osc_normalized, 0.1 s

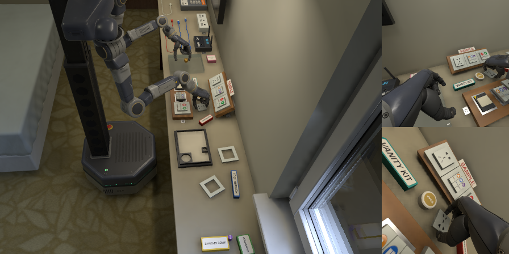R 514 -133 17, 5 -25 -97, 98 22 0, 28, tips 15 17 124, 15 76 125, 6 44 66, -9 40 58, -21 39 53. L 430 151 125, 0 -53 -85, -100 0 0, 40, tips 15 -9 125, 15 -84 125, 6 -44 74, -10 -40 66, -21 -39 60. Base. Camera 255 -1356 1327, 11 63 -77, 99 -10 6

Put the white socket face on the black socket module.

[-0.005, 0.007, 0.044, 0.001, 0.001, 0.035, 0.73, 0.000, 0.000, 0.000, 0.000, 0.000, 0.000, 0.000, 0.003, -0.009, 0.000, 0.000, 0.000, 0.000, 0.000, 0.000, 0.000, 0.000, 0.000, 0.000, 0.000, 0.000, 0.17, 0.000, 0.000, 0.000, 0.000, 0.000, 0.000, 0.000, 0.000, 0.000, 0.000, 0.000, 0.000, 0.000, 0.000, 0.000, 0.000, 0.000, 0.000]
